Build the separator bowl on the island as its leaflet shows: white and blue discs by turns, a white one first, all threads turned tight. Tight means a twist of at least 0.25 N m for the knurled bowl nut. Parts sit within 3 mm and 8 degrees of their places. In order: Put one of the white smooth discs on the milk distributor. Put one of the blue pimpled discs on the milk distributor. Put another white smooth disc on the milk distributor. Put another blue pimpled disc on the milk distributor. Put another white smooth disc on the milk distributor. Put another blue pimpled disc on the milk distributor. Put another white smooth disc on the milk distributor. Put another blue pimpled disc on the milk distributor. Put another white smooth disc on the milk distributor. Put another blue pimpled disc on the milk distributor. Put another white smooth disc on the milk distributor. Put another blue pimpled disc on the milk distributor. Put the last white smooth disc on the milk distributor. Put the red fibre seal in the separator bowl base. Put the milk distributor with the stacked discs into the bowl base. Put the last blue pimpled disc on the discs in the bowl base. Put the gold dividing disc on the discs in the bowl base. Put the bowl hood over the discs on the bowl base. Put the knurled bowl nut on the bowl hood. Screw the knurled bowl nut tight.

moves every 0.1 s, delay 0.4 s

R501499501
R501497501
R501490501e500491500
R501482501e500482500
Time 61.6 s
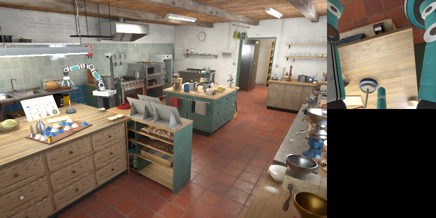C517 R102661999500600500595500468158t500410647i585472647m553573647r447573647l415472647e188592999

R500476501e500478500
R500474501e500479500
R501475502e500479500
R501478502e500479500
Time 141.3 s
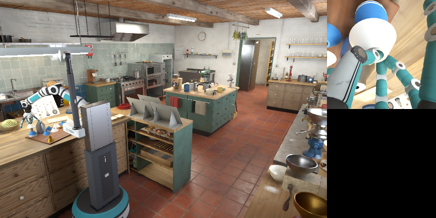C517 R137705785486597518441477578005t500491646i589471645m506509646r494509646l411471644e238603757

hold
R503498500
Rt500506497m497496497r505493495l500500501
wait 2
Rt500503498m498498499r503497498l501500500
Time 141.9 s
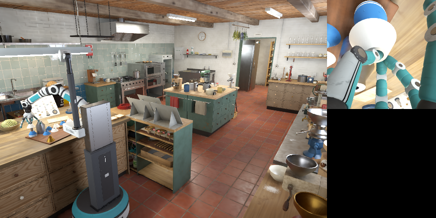C517 R137705785486597518441477578005t500491646i589471645m506509646r494509646l411471644e238603757

Rt500500499m499500500r500500501l500500499
Rt500499500m500501500r500501500
Rr499501500
Rt500500499m501501499
Rt500499500m501501500r499501500
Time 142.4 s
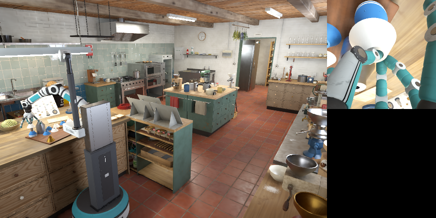C517 R137705785486597518441477578005t500490646i589471645m507509646r494509646l411471645e239603757

Rt500495500i502499499m503504500r497504500l498500500
Rt500494500i512496493l488496494
Ri513496492l487496492
Ri513496492m501502501r499502500l487496492
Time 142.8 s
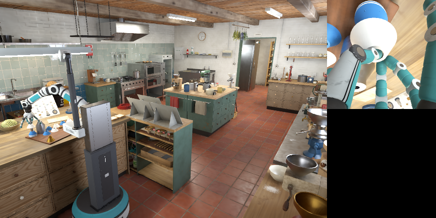C517 R137705785486597518441477578009t500488646i589471645m508510646r493510647l411471644e239603757

Rt500499501i512496491l489496491
Ri510497492l491497493
Ri507498494l493498494
hold
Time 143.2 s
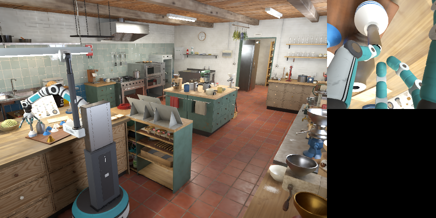C517 R137705785486597518441477578018t500483646i600468639m510513646r490513647l400468639e239603757

Ri502499498l498499498
R502491501
R503478501
R508470508
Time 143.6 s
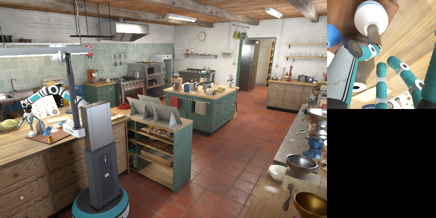C517 R137705785486597518441477578020t500482647i612464630m511514647r490514647l388464630e239603757

R518470521499500499500
R527479532498499498500
R531493538497499498500
R533502541497499497500
R534504541497499497500
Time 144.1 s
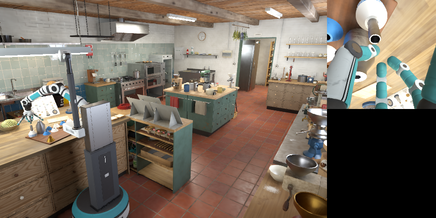C517 R138697787486597519441477577020t500482647i613463629m511514647r490514647l388463629e241599757

R534504541497499498500
R534503541498499498500
R534504541498499497500
R533504541497499497500
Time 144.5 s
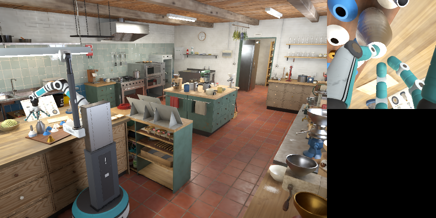C517 R151693802489598515439482577020t500482647i613463629m511514647r490514647l388463629e248593764

R533504541497499498500
R534504541498499498500
R534504540498499497500
R534504540498499497500
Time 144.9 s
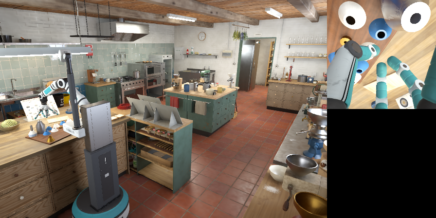C517 R166695820492599510437487577020t500482647i613463629m511514647r490514647l388463629e254591772

R534504541498500498500
R534504541497499498500
R532510539497499498500
R528521535498499498500
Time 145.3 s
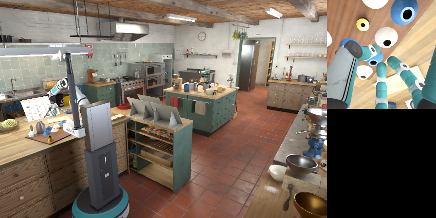C517 R180697838495600506436493576020t500482647i613463629m511514647r490514647l388463629e259591781

R521533525499499498500
R512543513
R505544504
R502538500
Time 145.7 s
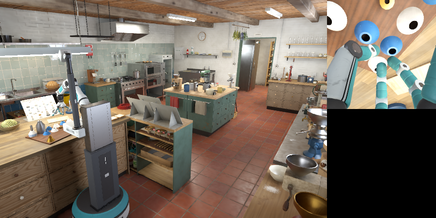C517 R195701856498600501435498576020t500482647i613463629m511514647r490514647l388463629e262595791

R501525499
R501510499
hold
hold
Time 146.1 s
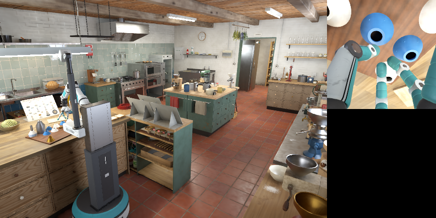C517 R200718864500600500434500575020t500482647i613463629m511514647r490514647l388463629e260604799

hold
R501499500
hold
hold
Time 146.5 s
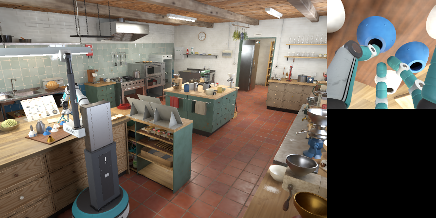C517 R201725864500600500434500575020t500482647i613463629m511514647r490514647l388463629e259608800

hold
R501505499
R501511498
R501512499
R501510500
hold
R501501499
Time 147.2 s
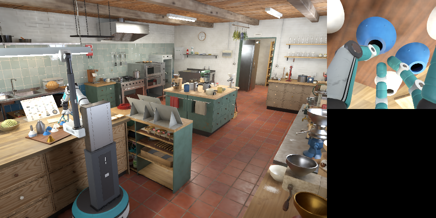C517 R201727863500600500434500575020t500482647i613463629m511514647r490514647l388463629e259608800

hold
hold
Rt500502500m499498500r501499500
Rt500506500m497496500r503496500
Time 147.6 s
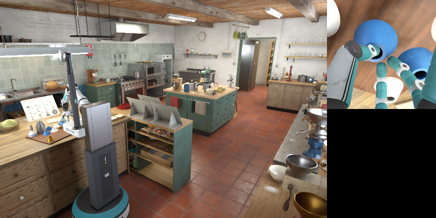C517 R200731863500600500434500575020t500482647i613463629m511514647r490514647l388463629e258610801

Rm497496500
Rt500506500m496495500r503496500
Rt500503499m498498499r501498499
Rt500506497i497501503m497496497r503496497l503501503
R501498500t500508494i494502505m495494495r505494495l506502505
R501490500t500508495i494502505l506502505
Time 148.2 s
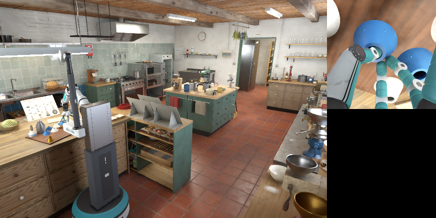C517 R200731863500600500434500575011t500487647i613463629m508511647r492511647l388463629e258610801

R501480500i494502505l506502505
R501468500i494502505m496494496r504495497l506502505
R501457499i494502505l506502504
R499451497i494502504l506502504
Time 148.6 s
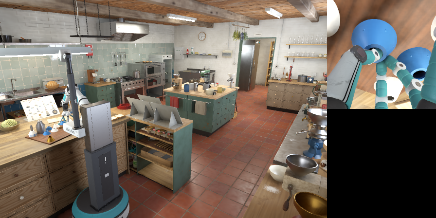C517 R200730863500600500434500575006t500490645i609465633m507509646r493509646l391465633e258610801

R495452493i494502504l506502504
R488459483501500501500l507502504
R480467473502501501500i495502503l507502504
R474478466502501501500t500505497l507502504
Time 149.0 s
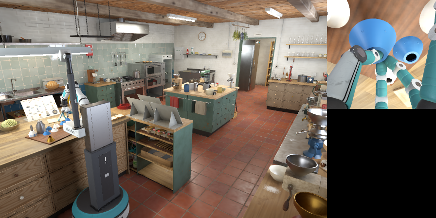C517 R200715863500600500434500575006t500491645i602467638m507509646r493509646l399467638e261603798

R471488463502501502500l506502503
R471493461502501502500i497501501r505495497
R470493461502501503500
R471494461502501503500i497501501m495495497
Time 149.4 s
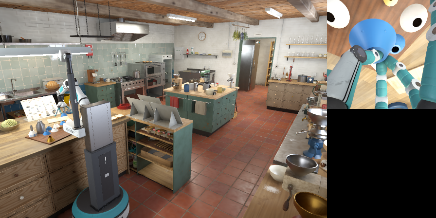C517 R193698854499600503435497576006t500491645i596469642m507509646r493509646l406469643e263594790

R471494462502501502500t500506497i497501501
R470493462502501502500
R470493461503501503500
R471494461503501503500
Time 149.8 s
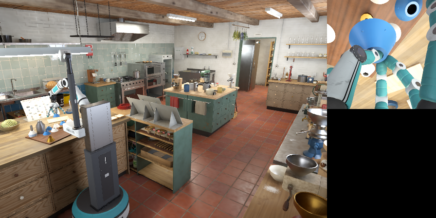C517 R179695837495600506436492576005t500490645i592470644m507509646r494509646l411471645e259591781

R472494461502501503500
R471494462502501502500
R470493462502501502500
R471493462502501503500
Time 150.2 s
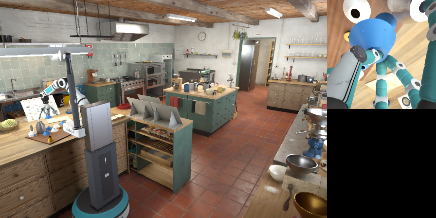C517 R165693820492599511438487577005t500490646i589471645m507509646r493509646l411471645e255590773

R472494462502501503500
R471497462503501503500
R473504464503500503500
R482520476501500502500
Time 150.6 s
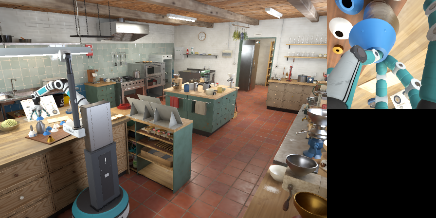C517 R151690803490598515439482578005t500490646i589471645m507509646r493509646l411471645e249592765

R492535489m494495496r504494496
R499534497
R501523499
R502510500
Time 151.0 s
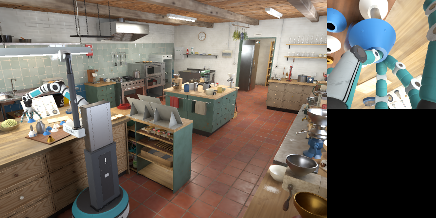C517 R138691787486597519441477577005t500490646i589471645m507509646r493509646l411471645e243597757

hold
hold
hold
hold
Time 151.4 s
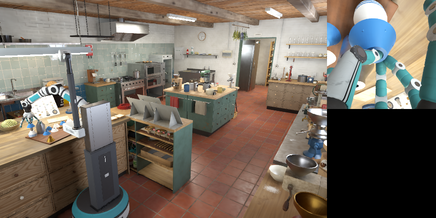C517 R136705785486597518441477578005t500490646i589471645m506509646r493508646l411471645e238603757

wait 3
Rt500503499m498497498r503497498
Rt500501500m500499500r500499500
Rt500499500m500501500r500501500
Rm500501500r499501500
Rt500499499m500501499
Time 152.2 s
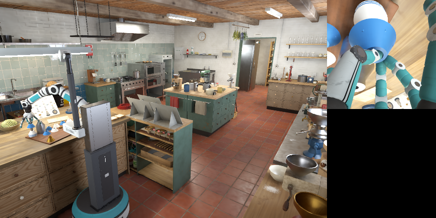C517 R137705785486597518441477578005t500490646i589471645m506509646r493508646l411471645e238603757

Ri502499499m501501500r499501500l498500499
Rt500495500i503499499m503504500r498504500l497499499
Rt500495500i513496493l488496493
Ri516495490l487496492
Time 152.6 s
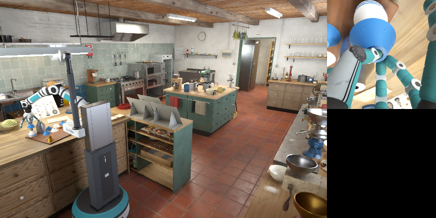C517 R137705785486597518441477578008t500488646i589471645m507510646r492510646l411471645e238603757

Ri514495490r499502500l487496492
Ri511496491m501501500l489497492
Ri508497494l491497493
Rl493498494
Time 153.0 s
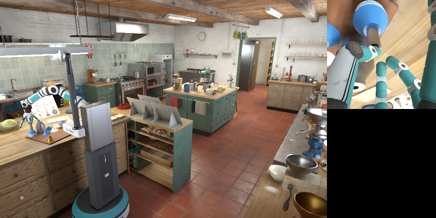C517 R137705785486597518441477578016t500484646i597469641m509513646r490513646l404469641e238603757

hold
Ri501500499
R502492501
R503479501
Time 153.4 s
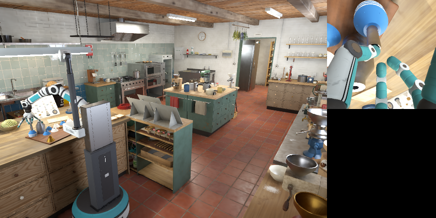C517 R137705785486597518441477578019t500483646i611464630m510514646r490514646l390465632e238603757

R506470509
R512470523498501499500
R518480535497502498500
R521494543496502497500
R522504546496502497500
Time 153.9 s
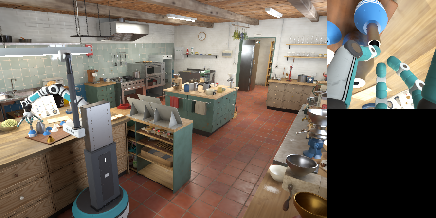C517 R137701786486597518441477578019t500483646i613463629m510514646r490514646l388464629e240602757

R523506546496502497500
R523505545496502497500
R523505546497502498500
R523505547497502498500
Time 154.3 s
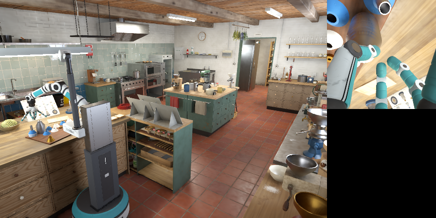C517 R144693799489598515442482580019t500483646i613463629m510514646r490514646l387464629e244598763

R523506546496502497500
R523506546496502497500
R523506546497502497500
R522512543497502498500
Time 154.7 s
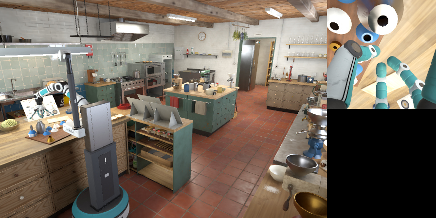C517 R153696820493599509444489582019t500483646i613463629m510514646r490514646l387464629e246600774

R519523537497502498500
R514534527
R507543513500501499500
R503544504
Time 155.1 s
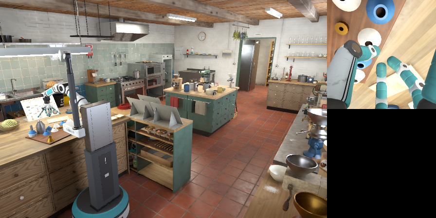C517 R163699840498600503446496584019t500483646i613463629m510514646r490514646l387464629e247607785

R502537500
R502523500500500501500
R502509499
hold
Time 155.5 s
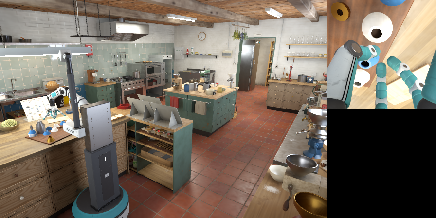C517 R169714852500600500448500586019t500483646i613463629m510514646r490514646l387464629e246618793

R501498500
hold
hold
R502505500
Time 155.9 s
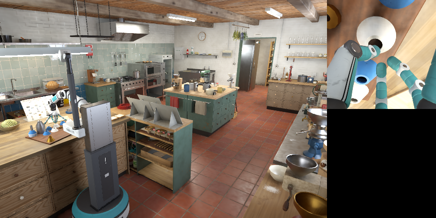C517 R169725852500600500448500586019t500483646i613463629m510514646r490514646l387464629e244624795

R502510500
R501512500
R501510500
R502506500
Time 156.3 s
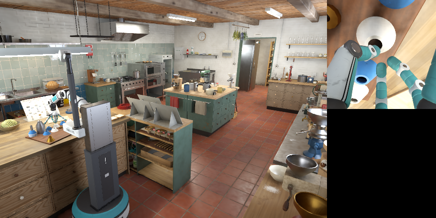C517 R169725852500600500448500586019t500483646i613463629m510514646r490514646l387464629e244624795

hold
hold
hold
R501499499m499499500r501499500
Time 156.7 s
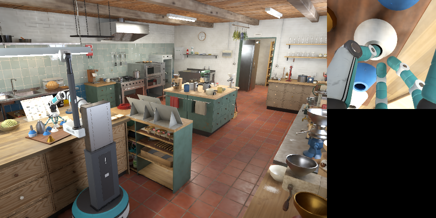C517 R169730852500600500448500586019t500483646i613463629m510514646r490514646l387464629e244627795

Rt500504500m497497500r503497500
hold
Rm497496500r503496500
Rt500504500m498496500r503496500
Rt500501499m500499499r501499499
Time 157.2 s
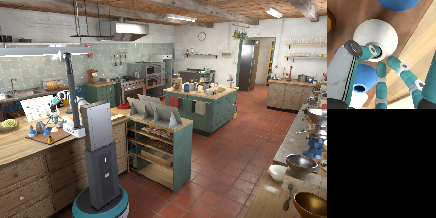C517 R169731852500600500448500586018t500483646i613463629m510514646r490514646l387464629e244627795

Rt500504498i497501503m498497498r502496498l503501502
Rt500507496i494502505m496495496r504494496l506502505
R502497500i494502505r504494496l506502505
R502489501i494502505m496495497l506502505
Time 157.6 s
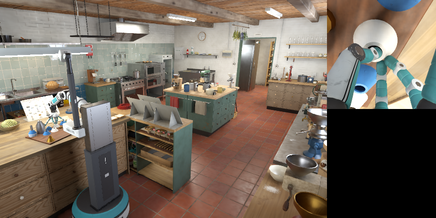C517 R169731852500600500448500586009t500487646i613463629m508510647r493510647l387464629e244627795

R502479501i494502505r504495496l506502505
R502464500t500505497i494502505r503496497l506502504
R501453499t500503499i494502504m498498499r501498499l506502504
R499448495i494502504m498497498l507502504
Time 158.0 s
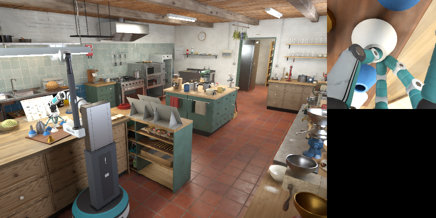C517 R169730852500600500448500586006t500489645i607465634m507509645r493509646l393466634e244626795

R496450488i494502504l507502504
R490459476501499501500t500504498i493502504m498496498l507502504
R485469465503498502500
R482480457504498502500l504501502
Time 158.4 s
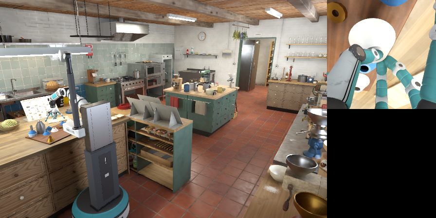C517 R169713852500600500448500586005t500489645i600468639m506509646r494508645l400468639e246619794

R480487453504498503500i497501501
R479491452504498503500
R479491453504498503500
R480491453504498503500
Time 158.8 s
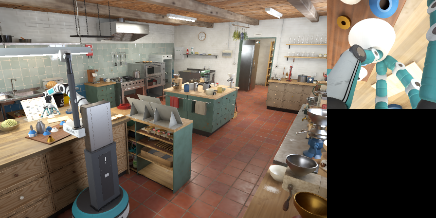C517 R163697840497600503447496585005t500489646i593470643m506508646r494508645l407470643e247607786

R480491453503497503500
R480491453503497503500
R480492453504498503500
R480493452504498503500
